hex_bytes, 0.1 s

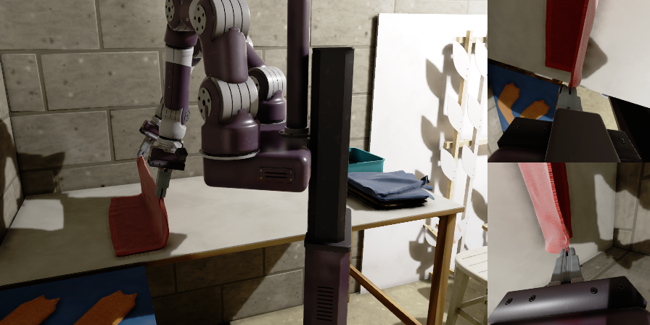R -392 370 1480, -52 83 -19, -78 -55 -30, 3. L -236 374 1064, -23 97 -9, 91 24 33, 3. Base. Camera 1342, 0 27 96, 100 2 0

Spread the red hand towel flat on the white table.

7FE74B82982C801803FEB7F8891857800800800FFF800800800
